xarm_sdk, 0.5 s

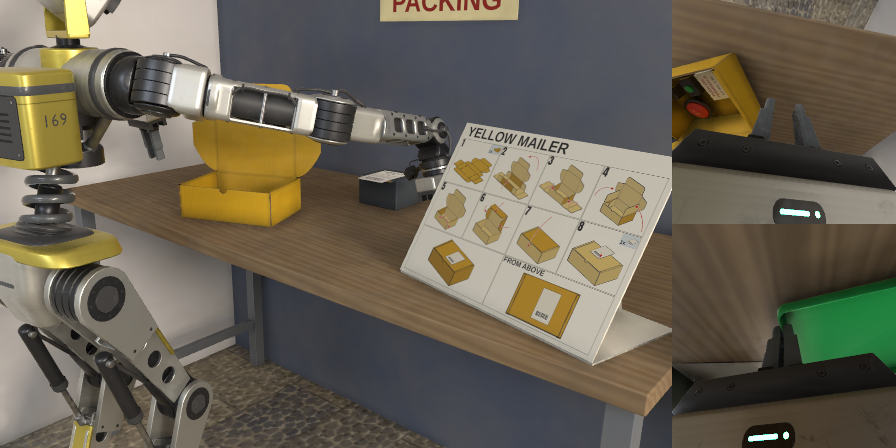R 492 -586 22, -5 -28 -96, 99 -16 0, 3. L 358 139 139, 20 -6 -98, 27 96 0, 26. Base. Camera -771 -1086 438, 81 51 -29, 53 -85 -1
right.set_servo_cartesian([491.7, -585.7, 22.2, -179.9, 16.6, 80.6])
right.set_gripper_position(22)
left.set_servo_cartesian([358.0, 138.7, 138.9, -179.9, 12.0, 164.6])
left.set_gripper_position(204)
base.move(0.0, 0.0, 0.0)

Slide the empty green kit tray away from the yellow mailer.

right.set_servo_cartesian([481.6, -619.8, 22.2, -179.9, 17.0, 81.3])
right.set_gripper_position(135)
left.set_servo_cartesian([358.0, 138.7, 138.8, -179.9, 12.0, 164.6])
base.move(-0.1, 0.0, 0.0)
